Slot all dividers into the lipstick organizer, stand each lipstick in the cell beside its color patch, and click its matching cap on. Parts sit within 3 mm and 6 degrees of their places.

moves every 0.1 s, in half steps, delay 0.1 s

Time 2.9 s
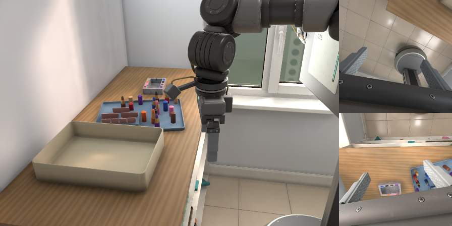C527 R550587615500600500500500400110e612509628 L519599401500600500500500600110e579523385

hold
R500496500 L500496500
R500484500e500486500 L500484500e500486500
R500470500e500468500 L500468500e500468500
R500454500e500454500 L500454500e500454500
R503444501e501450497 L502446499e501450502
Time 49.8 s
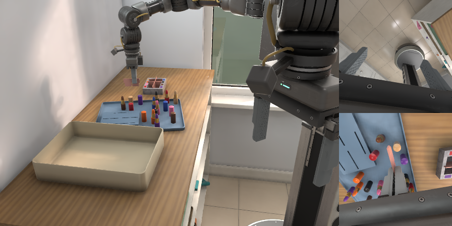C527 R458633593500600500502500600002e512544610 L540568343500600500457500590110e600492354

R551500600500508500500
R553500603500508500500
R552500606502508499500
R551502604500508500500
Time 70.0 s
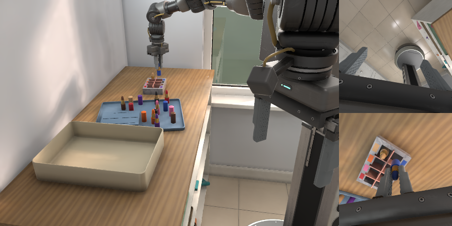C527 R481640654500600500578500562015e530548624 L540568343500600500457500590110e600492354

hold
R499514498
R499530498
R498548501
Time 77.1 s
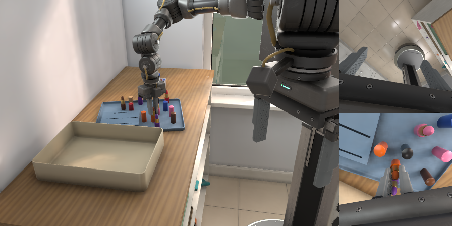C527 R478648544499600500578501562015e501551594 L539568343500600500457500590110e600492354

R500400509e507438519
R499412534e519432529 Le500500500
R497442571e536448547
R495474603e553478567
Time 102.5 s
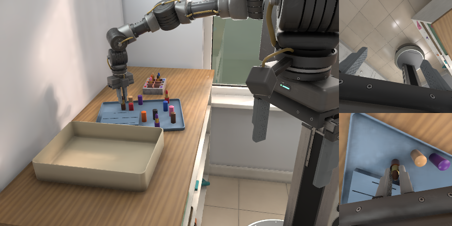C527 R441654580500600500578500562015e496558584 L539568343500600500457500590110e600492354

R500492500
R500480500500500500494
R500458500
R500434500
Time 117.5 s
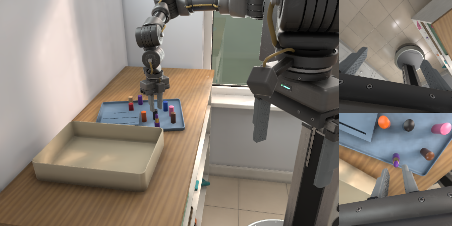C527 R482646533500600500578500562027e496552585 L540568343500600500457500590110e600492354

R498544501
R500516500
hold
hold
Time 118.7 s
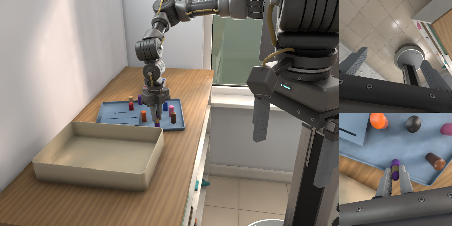C527 R482654534500600500578500562015e496555585 L540568343500600500457500590110e600492354

R500458500
R502434499e500458509
R502412499e501444511
R500398500e502424508 Le499500498
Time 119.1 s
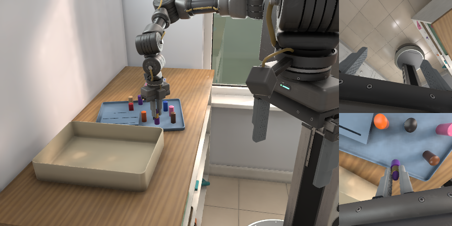C527 R482644533500600500578501562015e496548587 L539568343500600500457500590110e600492354

R501408520e511420522
R499430556e529440546
R498460590e548476575
R497482608e558496587
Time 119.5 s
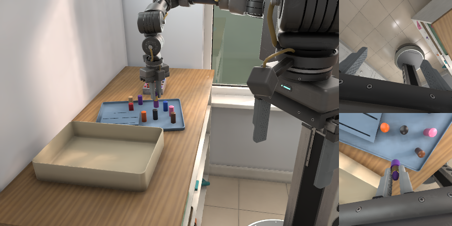C527 R482628540500600500578500562015e501536596 L540568343500600500457500590110e600492354

R496494614
R496500614
R496500609
R496498609
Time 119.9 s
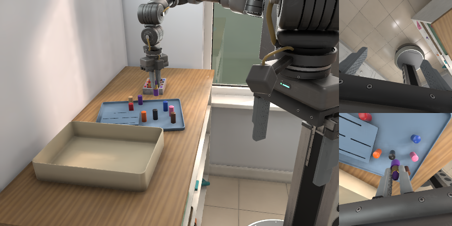C527 R481627562500600500578500562015e514538611 L539568344500600500457500590110e600492354

R497498611
R496500614
R496500614
R497500611
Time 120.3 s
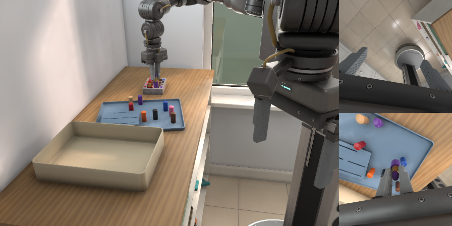C527 R480626584500600500578500562015e526541621 L540568343500600500457500590110e600492354

R496500609
R497500611
R497500611
R495502612
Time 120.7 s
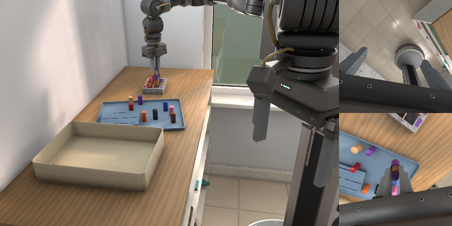C527 R479626606500600500578500562015e534543627 L540568343500600500457500590110e600492354

R496514605
R495534594
R497550566
R496558533
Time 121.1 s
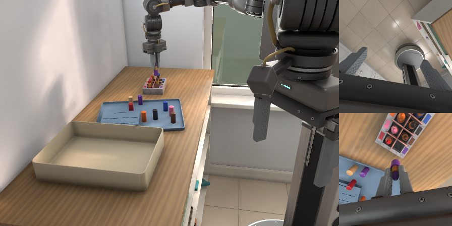C527 R479631627500600499578500562015e536544627 L540568343500600500457500590110e600492354

R497550508
R499534498
R501518497
hold
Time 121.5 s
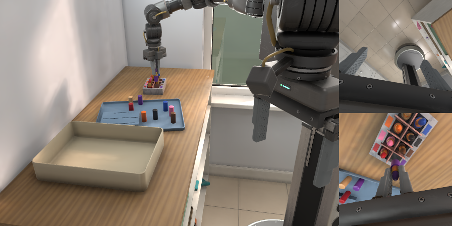C527 R478640629500600500578500562015e533545626 L539568343500600500457500590110e600492354

R500502500
hold
hold
R500514500
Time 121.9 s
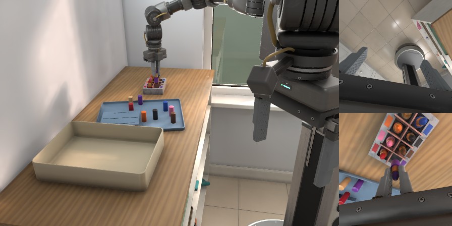C527 R478640629500600500578500562015e533545626 L540568343500600500457500590110e600492354

R498532501
R498550501
R500558500
R502548499
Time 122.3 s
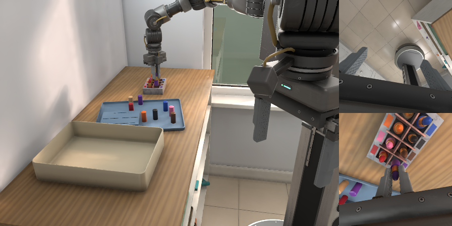C527 R478647629500600500578500562015e530546624 L540568343500600500457500590110e600492354

R500530500
R500516500
hold
R500502500
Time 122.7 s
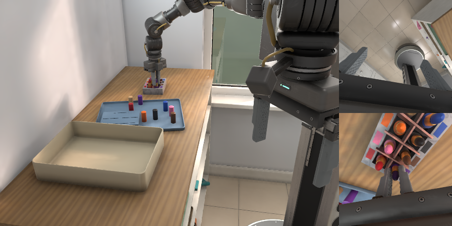C527 R478654629500600500578500562015e528547622 L539568343500600500457500590110e600492354

hold
hold
R500500500500500500512
hold
hold
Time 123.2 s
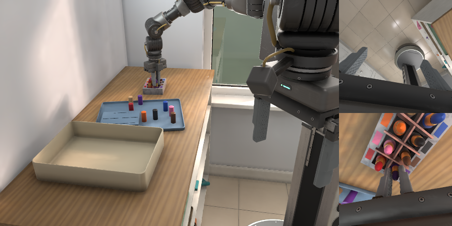C527 R478654629500600500578500562017e528547622 L540568343500600500457500590110e600492354

hold
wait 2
R502492499
R502480499
R500458500
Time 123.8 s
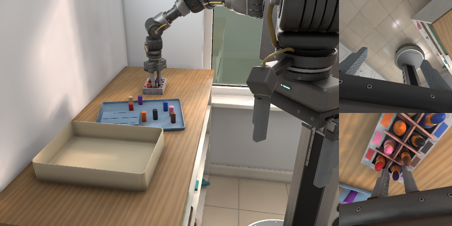C527 R478653629500600500578500562027e529547623 L539568343500600500457500590110e600492354

R500434500
R489422487
R473426462
R452448434
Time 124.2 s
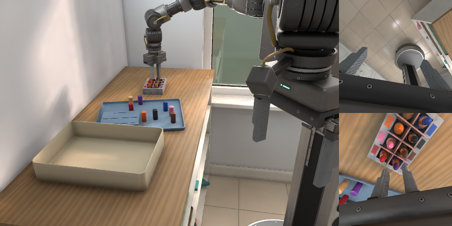C527 R477640628499600500578500562027e532544625 L540568343500600500457500590110e600492354

R436472415
R427490406
R426498405
R429502406
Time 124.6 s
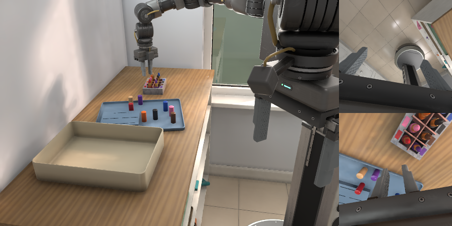C527 R464635611500600500578500562027e519544616 L539568343500600500457500590110e600492354

R432506406e429498428
R437514417
R451522437
R470528461
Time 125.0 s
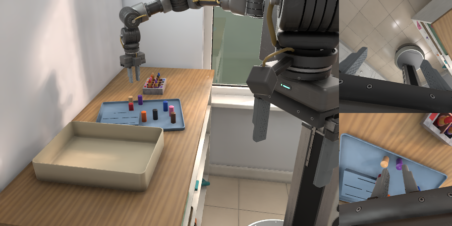C527 R452637594500600500578500562027e506545602 L540568343500600500457500590110e600492354

R487526482
R496518497
hold
hold
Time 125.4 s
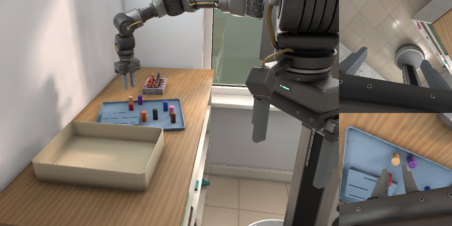C527 R449641590500600500578500562027e504547599 L539568343500600500457500590110e600492354

hold
hold
R499526498500500500503
R499550498
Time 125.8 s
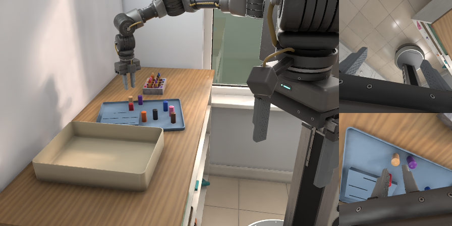C527 R449641590500600500578500562027e503547599 L540568343500600500457500590110e600492354

R500566500
R500562500
R500548500
R499530498
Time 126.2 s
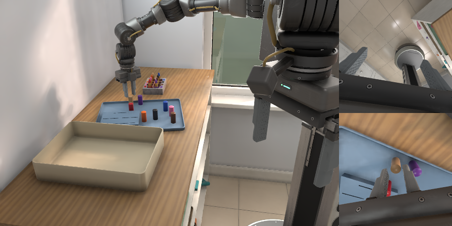C527 R449654590500600500578500562030e502554595 L539568343500600500457500590110e600492354

R502514499
hold
hold
hold
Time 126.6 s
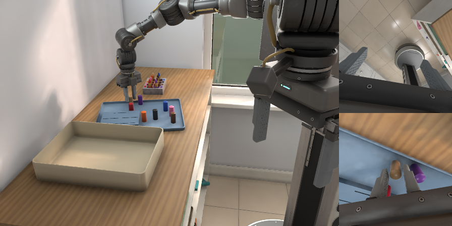C527 R449657590500600500578500562030e502555595 L540568343500600500457500590110e600492354

R498498501500500500470
hold
hold
R502500499
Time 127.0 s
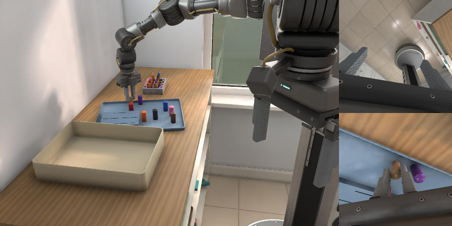C527 R449656590500600500578500562021e502555595 L540568343500600500457500590110e600492354

R502498499
R500486500
R500470500
R500444500
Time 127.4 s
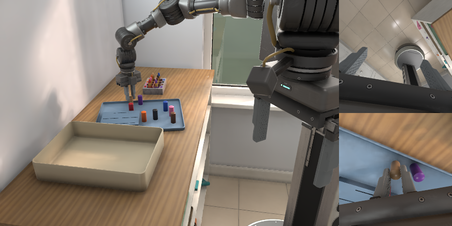C527 R449654590500600500578500562021e502553596 L539568343500600500457500590110e600492354

R502424499
R500402500
R505400506
R514418538e527456532
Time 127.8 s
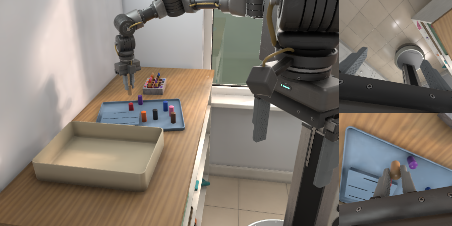C527 R449636591499600500578500562021e505545601 L540568343500600500457500590110e600492354

R528448571
R537476598
R541492607
R539498608
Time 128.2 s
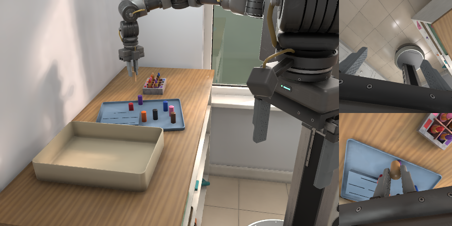C527 R455630607500600500578500563021e512541610 L540568343500600500457500590110e600492354

R539498606
R539500601
R541500602
R539500603
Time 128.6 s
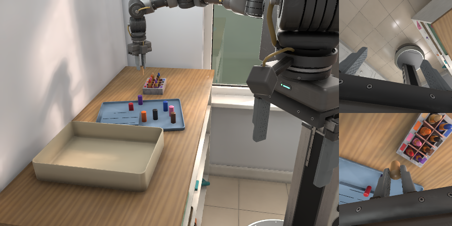C527 R463629627500600500578500563021e519542616 L540568343500600500457500590110e600492354

R539500606
R539506606
R537512598
R529520577
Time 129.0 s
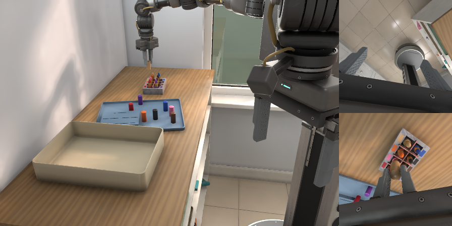C527 R471631648500600499578500562021e520545617 L540568343500600500457500590110e600492354

R518524551
R508524525
R503520510
R500512500
